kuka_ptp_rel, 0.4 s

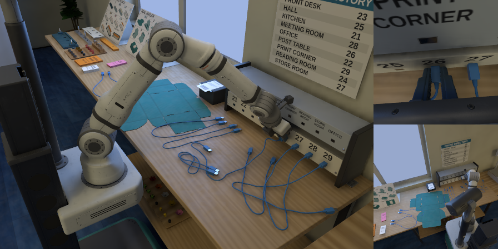R joints 30 32 99 -132 -24 110, 670 -269 73, 60 0 -80, 0 -100 0, 14. Torso joints 353. Base. Camera -147 -878 745, 45 71 -55, 84 -54 0

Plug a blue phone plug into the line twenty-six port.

PTP_REL {A1 0.04, A2 -0.02, A3 0.10, A4 0.49, A5 0.03, A6 -0.48}
GRIP(24.7)
